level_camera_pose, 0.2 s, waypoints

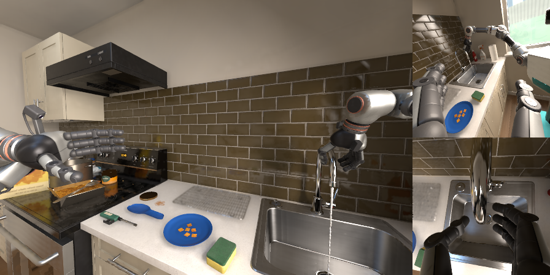R 490 126 554, 7 85 52, 96 8 -27, 43, tips 0 -32 145, 23 29 146, 0 29 146, -23 29 146. L -236 56 323, 99 9 5, 2 35 -94, 126, tips 0 76 145, 23 -74 147, 0 -74 147, -23 -74 147. Base. Camera 1335, 0 6 100, 100 0 0
R623531389507585552596508473043t500500500i500500500m500500500r500500500 L441514331599509505502535406126t500500500i500500500m500500500r500500500 B500500500

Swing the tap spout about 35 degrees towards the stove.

R623532389508585552596508473048t500498501i500502500m500502500r500502500
